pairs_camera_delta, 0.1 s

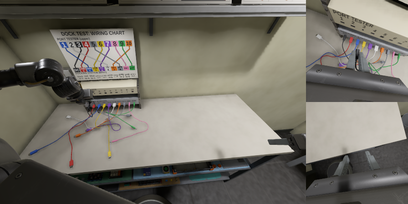R 504 158 433, -2 36 93, 100 -4 4, 50. L -389 -11 662, -11 25 96, 98 -13 14, 11. Base. Camera 656, 0 -73 -68

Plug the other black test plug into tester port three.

R: position x=+1 y=+1 z=+1 rotation rx=-0.1 ry=+0.0 rz=+0.0 | L: position x=-6 y=-14 z=+24 rotation rx=+0.0 ry=+4.1 rz=+3.9 grip=-11
